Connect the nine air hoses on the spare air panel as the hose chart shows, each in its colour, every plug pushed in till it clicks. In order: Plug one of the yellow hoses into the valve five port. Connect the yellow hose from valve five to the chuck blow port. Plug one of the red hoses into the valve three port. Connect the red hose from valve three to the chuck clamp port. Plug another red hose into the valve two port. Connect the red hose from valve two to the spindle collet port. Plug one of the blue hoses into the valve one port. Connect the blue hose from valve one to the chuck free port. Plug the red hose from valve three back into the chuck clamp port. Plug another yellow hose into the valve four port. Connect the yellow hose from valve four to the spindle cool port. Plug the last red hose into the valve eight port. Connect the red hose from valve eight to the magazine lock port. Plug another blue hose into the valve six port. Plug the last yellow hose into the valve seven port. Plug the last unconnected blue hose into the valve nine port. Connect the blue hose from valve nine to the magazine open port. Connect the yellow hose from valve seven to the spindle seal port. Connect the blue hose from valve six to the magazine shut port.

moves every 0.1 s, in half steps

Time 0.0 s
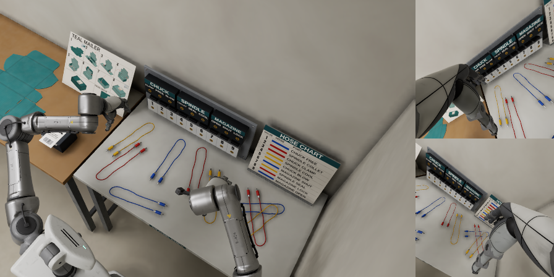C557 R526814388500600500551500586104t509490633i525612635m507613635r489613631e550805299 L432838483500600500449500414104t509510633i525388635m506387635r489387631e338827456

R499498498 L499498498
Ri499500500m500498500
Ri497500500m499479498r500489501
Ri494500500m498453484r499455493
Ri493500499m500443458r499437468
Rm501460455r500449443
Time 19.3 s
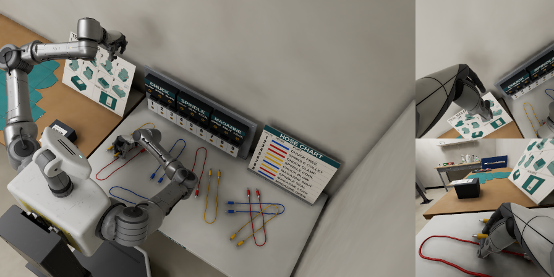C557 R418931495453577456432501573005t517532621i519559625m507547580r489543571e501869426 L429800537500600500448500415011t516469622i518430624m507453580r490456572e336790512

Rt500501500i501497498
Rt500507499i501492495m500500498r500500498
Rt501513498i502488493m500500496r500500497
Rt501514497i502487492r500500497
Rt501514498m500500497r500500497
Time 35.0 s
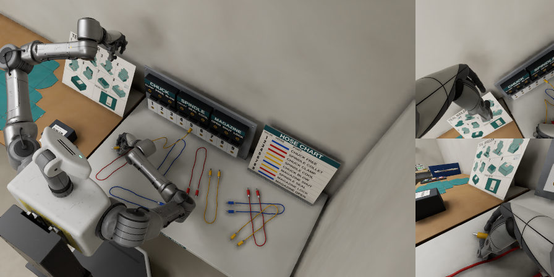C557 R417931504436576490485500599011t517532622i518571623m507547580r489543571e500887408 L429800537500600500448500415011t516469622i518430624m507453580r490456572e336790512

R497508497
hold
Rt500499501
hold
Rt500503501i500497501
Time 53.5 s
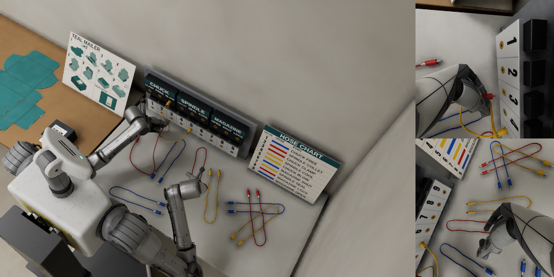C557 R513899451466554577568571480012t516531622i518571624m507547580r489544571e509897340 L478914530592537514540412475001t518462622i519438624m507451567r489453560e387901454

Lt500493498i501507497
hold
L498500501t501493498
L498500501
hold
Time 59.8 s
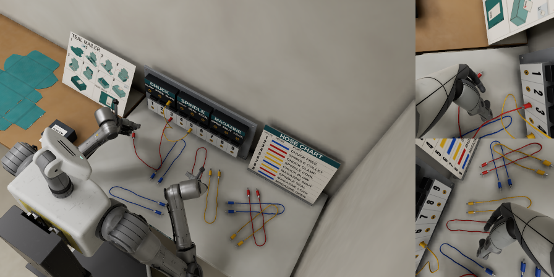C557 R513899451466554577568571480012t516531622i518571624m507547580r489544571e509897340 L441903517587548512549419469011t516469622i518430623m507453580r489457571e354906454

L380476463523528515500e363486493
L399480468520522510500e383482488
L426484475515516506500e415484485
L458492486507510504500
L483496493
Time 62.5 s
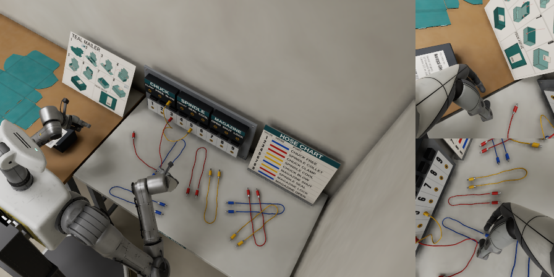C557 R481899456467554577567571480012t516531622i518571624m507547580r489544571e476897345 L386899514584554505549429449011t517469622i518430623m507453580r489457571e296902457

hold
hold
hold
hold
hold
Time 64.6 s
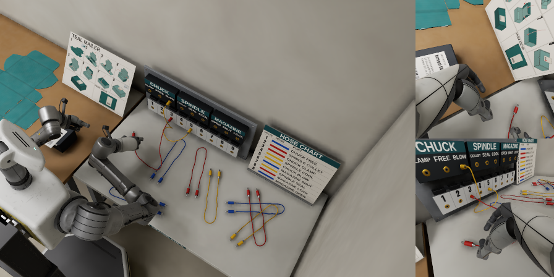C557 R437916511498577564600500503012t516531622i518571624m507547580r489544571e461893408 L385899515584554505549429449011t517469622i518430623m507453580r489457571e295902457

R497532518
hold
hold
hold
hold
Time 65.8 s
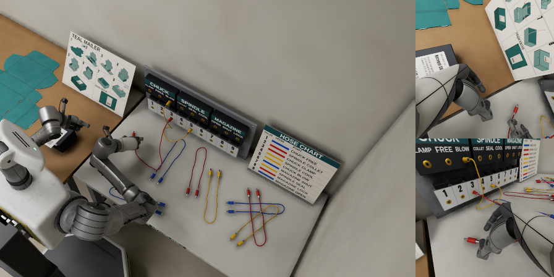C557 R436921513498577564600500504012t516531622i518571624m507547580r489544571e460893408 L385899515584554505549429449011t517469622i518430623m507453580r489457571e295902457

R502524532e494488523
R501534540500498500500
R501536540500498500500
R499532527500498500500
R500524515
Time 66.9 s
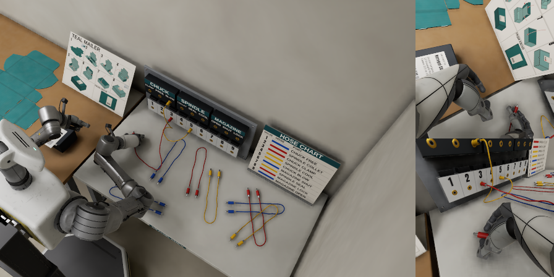C557 R436931523496577564600500505009t517533622i518569624m507547580r489544571e455891414 L385899515584554505549429449011t517469622i518430623m507453580r489457571e295902457

hold
Rt501504500i501495500
Ri501495500
Rt500504500
Rt500501500i500498499
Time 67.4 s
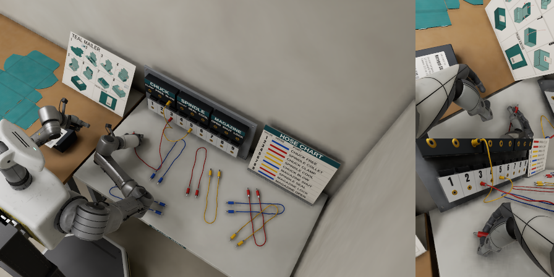C557 R436931523496577564600500505003t517537622i519563624m507547580r489544571e455891414 L385899515584554505549429449011t517469622i518430623m507453580r489457571e295902457

Rt501507498i501493496m500500498r500500498
Rt501512496i502487494m500500496r500500497
Rt501514495i502486493r500500497
Rt501514496m500500497r500500497
Rt501514496m500500497r500500497
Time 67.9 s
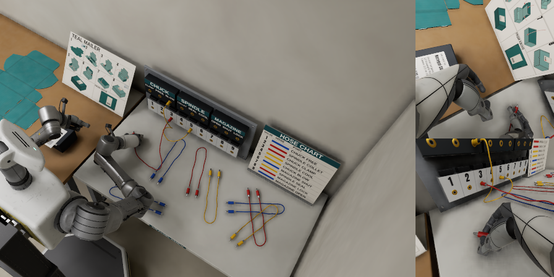C557 R436931523496577564600500506000t518538621i519562623m507547575r489544567e455891414 L385899515584554505549429449011t517469622i518430623m507453580r489457571e295902457

Rt501513496m500500497r500500497
Rt501513495m500500497r500501497
Rt501513495m500500497r500501497
Rt501513496m500500497r500501497
R501488496499500502500t501513496m500500497
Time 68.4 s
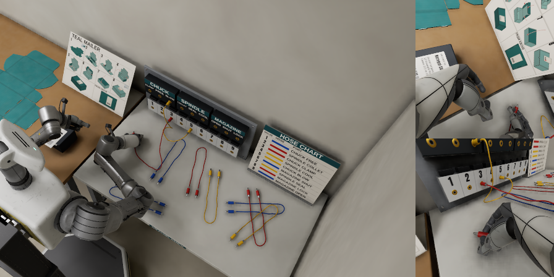C557 R436931523496577564600500505000t518538621i519562623m507547570r489545562e455891414 L385899515584554505549429449011t517469622i518430623m507453580r489457571e295902457

R500462494499502504500t501513496m500501497r500501498e509494505
R496432493499506510500t501511496i502489495e510490509
R496408493499510518500t501510497i502491496r500501499e505488514
R496394493501516527500t501511496i502489494e497488518
R498388493500522537500t501513496i502488494e485490525
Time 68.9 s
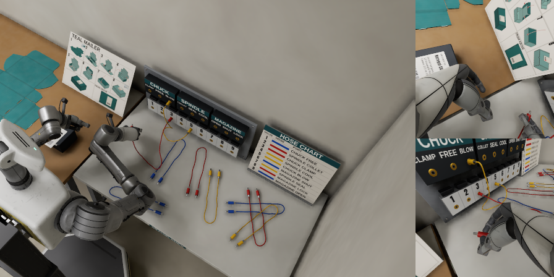C557 R435910522490576565599516497001t518538622i519562623m507548568r489546560e457890416 L385899515584554505548429449011t517469622i518430623m507453580r489457571e295902457

R499390498502526544500t501513495i502487493e474490528
R499398502505528549500t501513495e467490530
R504408507507530550500t501513495e462488531
R511422513509528550500t501513495e463488529
R516436523513528551500t501513495e472488526
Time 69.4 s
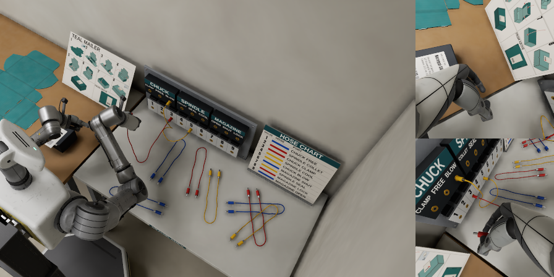C557 R436887525475563573578558477001t518538621i519562623m507548568r489546560e449887423 L385899515584554505549429449011t517469622i518430623m507453580r489457571e295902457

R521450529515528550500t501513495e496484522
R525460538518526547500t501513496e505484518
R532468548521524545500t501513496e508484515
R537484556517520538500t501513496e506482516
R541502561512514524500t501513495i503487493e507478521
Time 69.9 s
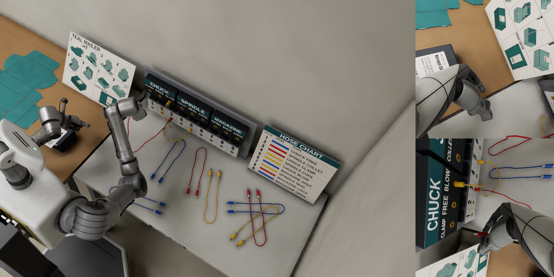C557 R443878538471540587544586474001t518538622i519562623m507548568r489546560e448883428 L385899515584554505549429449011t517469622i518430623m507453580r489457571e295902457

R540514559507508512500t501513495e509476521
R534520549t501513495
R523514531t501513496
R511506511t501513496
Rt501513496
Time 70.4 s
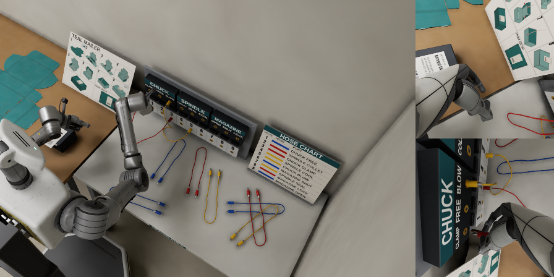C557 R449882548472538588540588475000t518539622i521562623m507548568r489546560e450878432 L385899515584554505549429449011t517469622i518430623m507453580r489457571e295902457

Rt501508497i500491495
Rt500504498i499494497
hold
hold
Rt501506499
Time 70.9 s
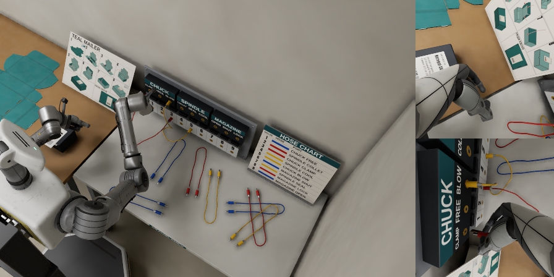C557 R449882548472538588540588475002t517537622i519562623m507548568r489546560e450879432 L385899515584554505549429449011t517469622i518430623m507453580r489457571e295902457

hold
hold
hold
hold
hold
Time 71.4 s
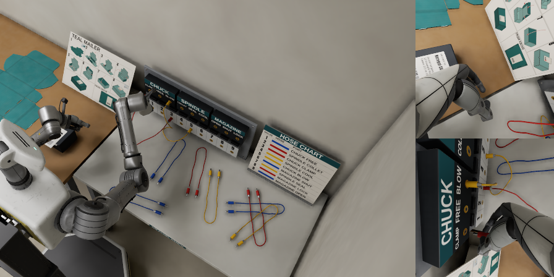C557 R449882548472538588540588475002t517537622i519562623m507548568r489546560e450879432 L385899515584554505549429449011t517469622i518430623m507453580r489457571e295902457

hold
R503498503497500503500
R508496510494502507500t502510497i502491496m500500501
R508496515492504506500t502514495i503488494e508470525
R507494512490504506500t502514494i503487493e514468523
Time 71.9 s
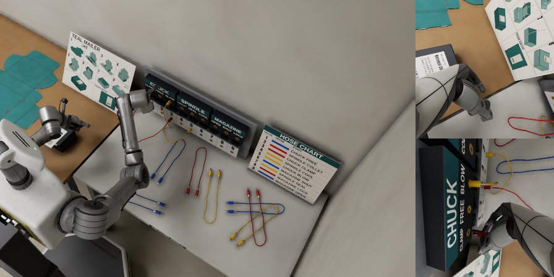C557 R450882551472541587537588471001t518539622i521562623m507548569r489546560e450875435 L385899515584554505549429449011t517469622i518430623m507453580r489457571e295902457

R508496508t502514495i502486493m500500499
R508496508t502513495
R509496507t502513495
R507496506
R507498506
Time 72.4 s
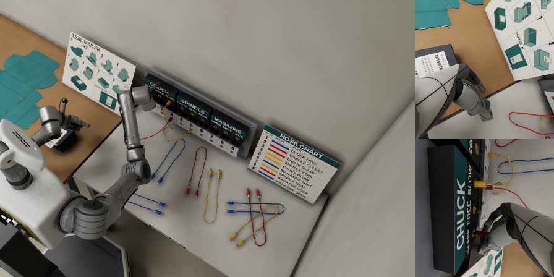C557 R452881553472542586536588469000t518538622i521562623m507548568r489546560e452871437 L385899515584554505549429449011t517469622i518430623m507453580r489457571e295902457

R507498506
Rt503517493i501483491
Rt503520492i502481489
R503500503t503523490i502478486
Rt504526488i503476484
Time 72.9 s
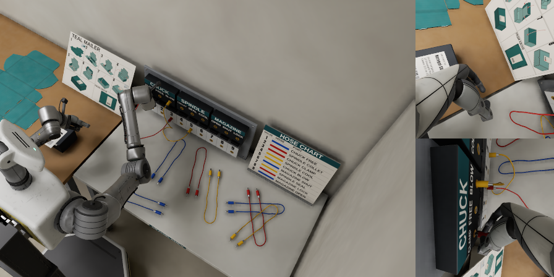C557 R452881554472542586536588469000t518538622i520561623m507548568r489546560e452870438 L385899515584554505549429449011t517469622i518430623m507453580r489457571e295902457

Rt505529486i505475483
Rt505530485i506474482
Rt505530484
Rt505530484
R502500499t505530485
R504500499t505530485
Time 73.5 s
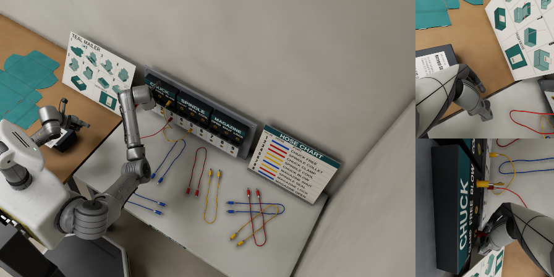C557 R453881554472542586536588469000t518538622i519560622m507548568r489546560e452870438 L385899515584554505549429449011t517469622i518430623m507453580r489457571e295902457

R508498500t505530485
R511498505t505531485i506475483
R512498508t505531484
R514500510t505530485
R515500512t505530485
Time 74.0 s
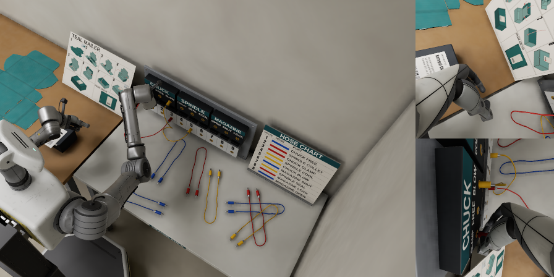C557 R453881555472542586536588469000t518538622i519560622m507548568r489546560e452869439 L385899514584554505548429449011t517469622i518430623m507453580r489457571e295902457

R515500514t505530485
R514502516t504530485i506474482
R513500512t504530485
R515500514t504530485
Rt504530485
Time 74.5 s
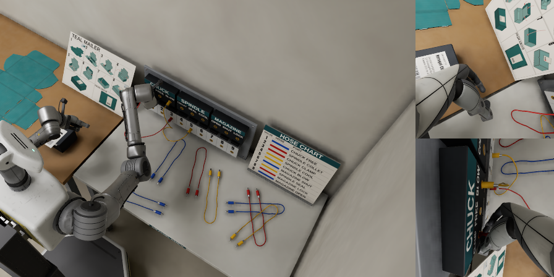C557 R454881556472542586536588469000t518538621i519560622m507548568r489546560e453868440 L385899514584554505548429449011t517469622i518430623m507453580r489457571e296902457

R515500514t504530485
Rt504530485
Rt504530485
Rt504530485
Rt503529486i505475483
R512500510t501514495i502487493
R507500504t500499500i500499500
Ri500501500
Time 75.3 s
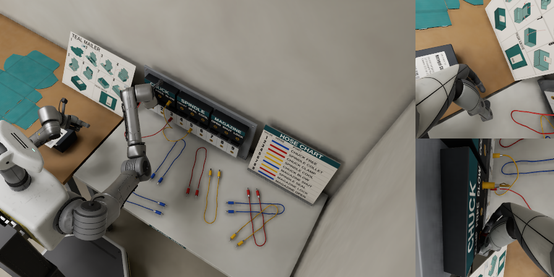C557 R455881557472542586536588469001t517537622i519560622m507548568r489546560e453868440 L385899515584554505548429449011t517469622i518430623m507453580r489457571e296902457

R502498501
Rt500500501i500502500
Rt500499500i500502500
Rt499495500i499506500m500500501r500499501
Rt499493501i499508501m500499506r500498505
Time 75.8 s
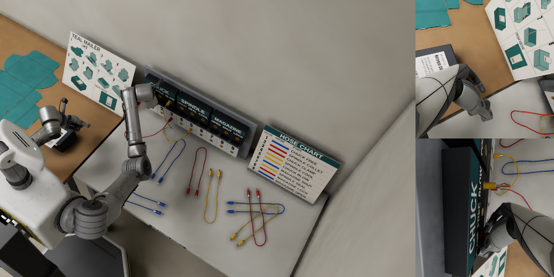C557 R455881557472542586535588469005t517535621i519564622m507548568r489546560e453868440 L385899515584554505549429449011t517469622i518430623m507453580r489457571e295902457

R506492487t499493501i499506501r500497507
R510484470t499494502m500500507r500498507
R510478447t500499501m499500506r500500505e520524474
R505474429t501502500m499500506r500500504e520534466
R493474413m500500502e512544458
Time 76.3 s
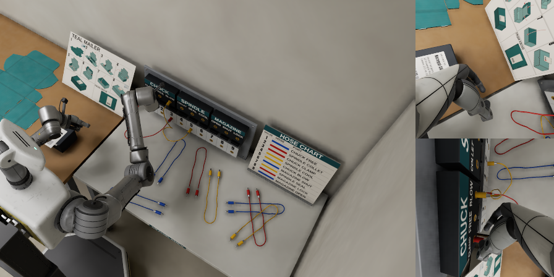C557 R457877548472542586536588469014t516529623i518570623m507547578r489543570e456873435 L385899515584554504548429449011t517469622i518430623m507453580r489457571e295902457

R480480401m500500502e501552452
R478492390499496498500t500501500e499556442
R491506383497494495500t500501500e506558433
R512518381498492491500e517556422
R530530384497488489500e528552412
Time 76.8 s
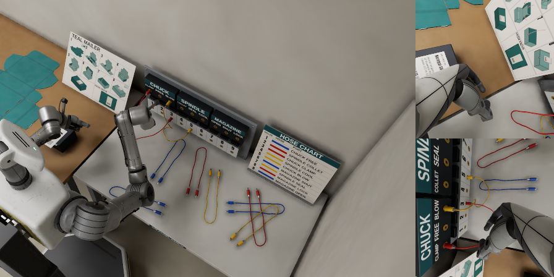C557 R455877519472543586540586469012t516531622i518570623m507547580r489543571e457888418 L385899515584554504548429449011t517469622i518430623m507453580r489457571e295902457

R542536387497486487500e535544404
R544540386497488487500e536540398
R544540386497488487500e536536392
R544540386497488487500e533530387
R546540386498488485500e529524379
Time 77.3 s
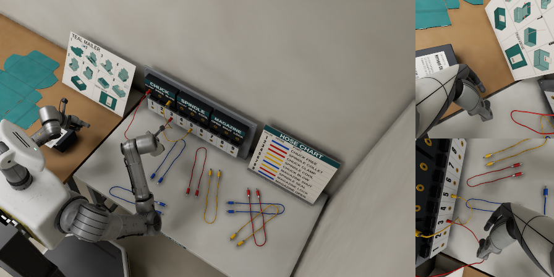C557 R466887490468549582553580473011t516531622i518570623m507547580r489543571e466899390 L385899515584554504548429449011t517469622i518430623m507453580r489457571e295902457

R545540388498488485500e525516372
R543538388498488485500e520510367
R543538389500488485500e515502363
R537532404499490487500
R526524428500492492500
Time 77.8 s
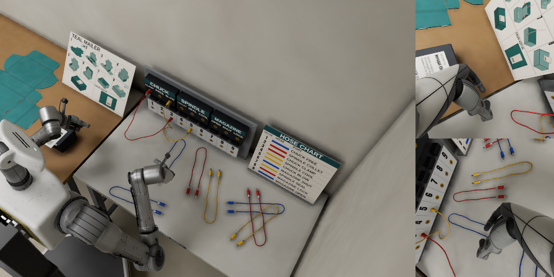C557 R477897462467553578566572478011t516531622i518570623m507547580r489543571e470901356 L385899514584554505548429449011t517469622i518430623m507453580r489457571e295902457

R514514458499496496500
R505506483
hold
hold
hold
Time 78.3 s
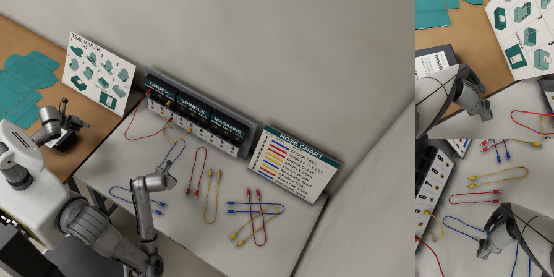C557 R479899457467554577568571479011t516531622i518570623m507547580r489543571e470900349 L385899515584554505549429449011t517469622i518430623m507453580r489457571e295902457

hold
hold
R498498499
hold
R498498499
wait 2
B500499500
B502491500
B506478500
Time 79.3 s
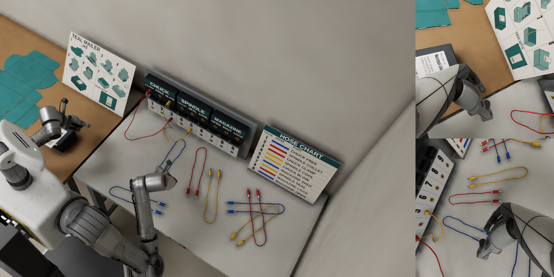C557 R479899457467555577568570479011t516531622i518570623m507547580r489543571e471900349 L386899514584554504548429449011t517469622i518430623m507453580r489457571e297902456

B510464500
B514452500
B516444501
B516441501
B515444500
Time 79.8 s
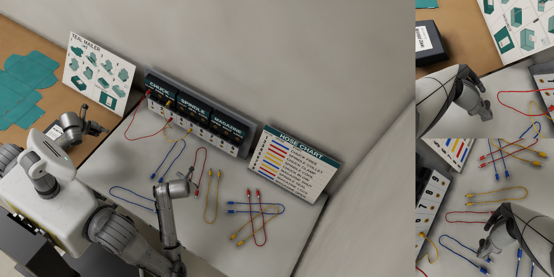C557 R505900450467554577567571479011t516531622i518570623m507547580r489543571e496900342 L412899507584554505549429449011t517469622i518430623m507453580r489457571e321902449

B514450500
B511460500
B507474500
B503488500
hold
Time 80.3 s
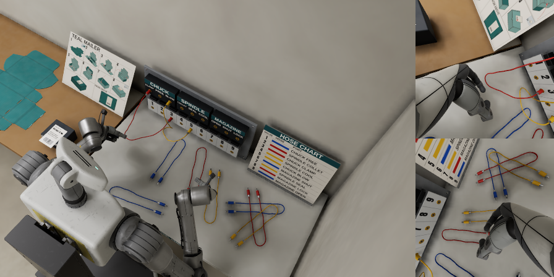C557 R523900444466554577567571479011t516531622i518570623m507547580r489543571e514901337 L430899501584555505549429449011t517469622i518430623m507453580r489457571e339902444

hold
hold
hold
hold
hold
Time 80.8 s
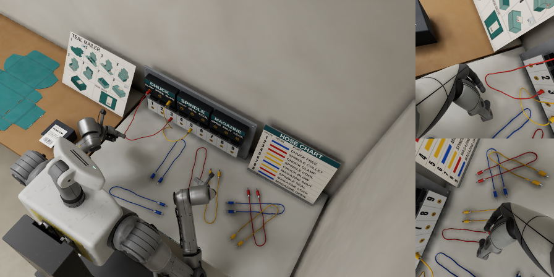C557 R522899444467554577568571479011t516531622i518570623m507547580r489543571e514900337 L429899502584554505549429449011t517469622i518430623m507453580r489457571e339902444

hold
hold
hold
hold
L510494494505508505500
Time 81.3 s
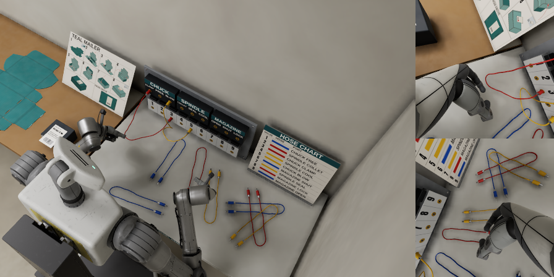C557 R522899444467554577568571479011t516531622i518570623m507547580r489543571e514900337 L429899502584554505549429449011t517469622i518430623m507453580r489457571e339902444

L522490489512520510500
L535484485521530514500
L545480479526540518500
L550478476530544519500
L551480475533544515500
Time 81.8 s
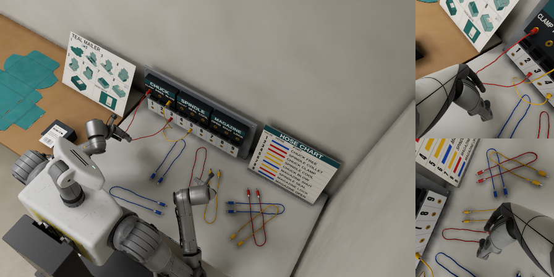C557 R522899444467554577568571479011t516531622i518570623m507547580r489543571e514900337 L438896497575565493539447425011t517469622i518430623m507453580r489457571e341898455

L551480475534544511500e507474550
L551480475535546510500e506472547
L551480475535546508500e505474541
L551480475534546503500e505478535
L551482473534546499500e502480530
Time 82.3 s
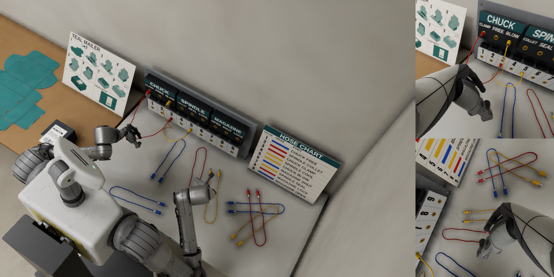C557 R522899444467554577568571479011t516531622i518570623m507547580r489543571e514900337 L451892491565575488507478403011t517469622i518430623m507453580r489457571e343892466

L553486473532546496500e499480527
L553492473531548494500
L556494472527552493500
L557500472521554491500
L559502473517554490500
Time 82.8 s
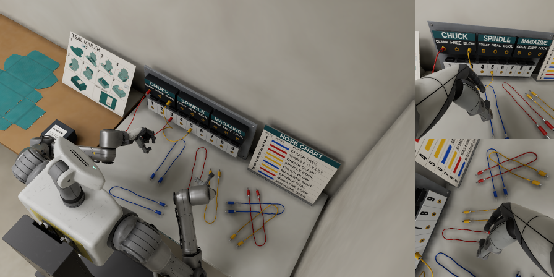C557 R522899444467554577568571479011t516531622i518570623m507547580r489543571e514900337 L466890483560577479463504407011t517469622i518430623m507453580r489457571e344886473

L561508473513556489500
L564514472509556490500e517454550
L566520471502558492500e532442563
L566524472499558496500
L568528473496558499500
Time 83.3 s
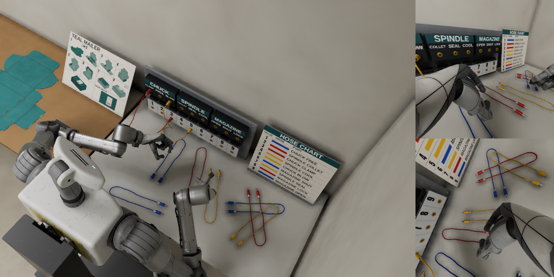C557 R522899444467554577568571479011t516531622i518570623m507547580r489543571e513900337 L483895475548577457422514438011t517469622i518430623m507453580r489457571e351874487

L568532473495556503500
L563530476496552507500
L556528478496546507500
L553526481498542508500e625386543
L552526483499540510500e620444508
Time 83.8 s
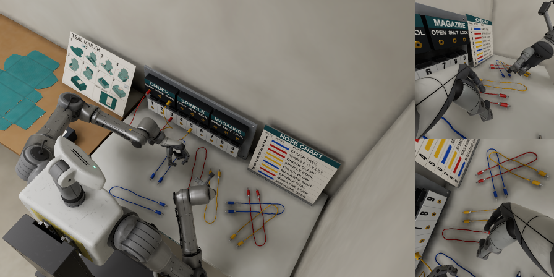C557 R522899444467554577568571479011t516531622i518570623m507547580r489543571e514901337 L498905468519577439403508479011t517469622i518430623m507453580r489457571e378846504

L553524479499540510500
L551536466498544508500
L549552458500544506500
L535556456500532506500
L514550463503516503500
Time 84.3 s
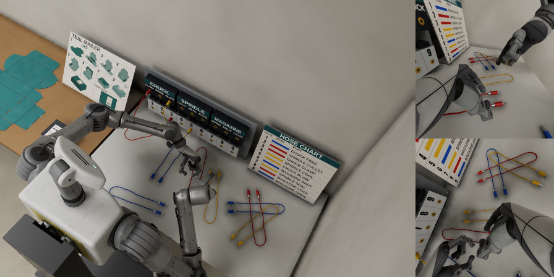C557 R523899444467554577568571479011t516531622i518570623m507547580r489543571e513900336 L509916460491576435401501514011t517469622i518430623m507453580r489457571e405854494

L500532479502506501500
L496512493
hold
hold
L495512482502500501500
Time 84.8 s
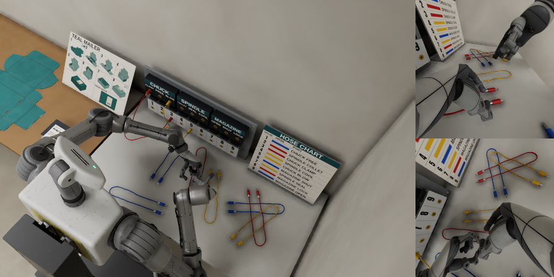C557 R522899444467554577568571479011t516531622i518570623m507547580r489543571e513900336 L510921457489576436401500517011t517469622i518430623m507453580r489457571e407856491

L491526466502502501500
L488536459502504499500
L489536464502504499500e506518487
L491532473e508516488
L494526484e506516487
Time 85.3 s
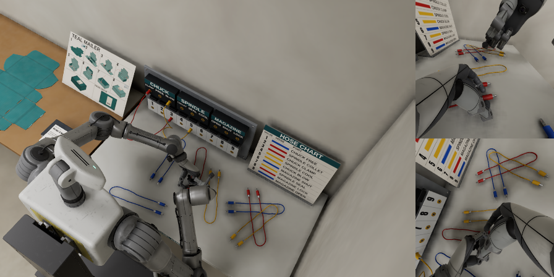C557 R522899444467554577568571479011t516531622i518570623m507547580r489543571e513900336 L508929449487577438402500520011t517469622i518430623m507453580r489457571e408861489

L496514493e505512491
L497504497e503504497
L496502499500500500500t500500501
hold
Lt500498500i500503499r500500499
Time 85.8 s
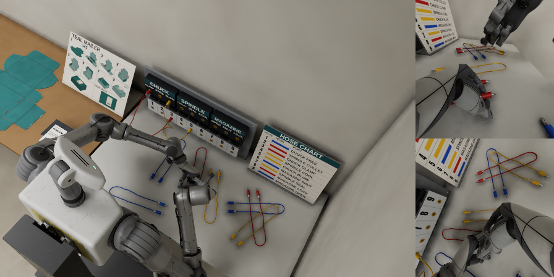C557 R522899444467554577568571479011t516531622i518570623m507547580r489543571e513900337 L508931448487577438402500520010t517468622i518430623m507453580r489457571e408862488

Lt500494499i501507498m500500497r500500497
Lt501489497i502511496
Lt501487496i502512495m500500496r500500497
Lt501489497i502510496m500500497r500500497
Lt500490498m500500497r500500497
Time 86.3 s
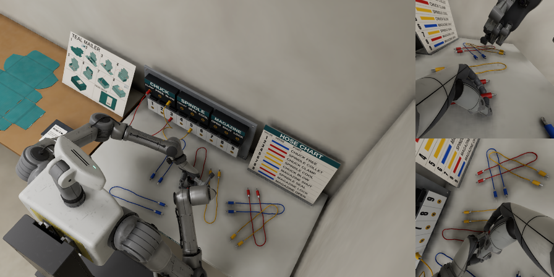C557 R522899444467554577568571479011t516531622i518570623m507547580r489543571e514901337 L508931448487577438402500520000t518462620i519438621m507453576r489457567e408862488

Lt500490498i501509497m500500497r500500497
Lt500489497i501510496m500500497r500499497
Lt501489497m500500497r500499497
L496496499t501489496i502511495m500500497r500499497
L495474505499494502500t501489496m500500497
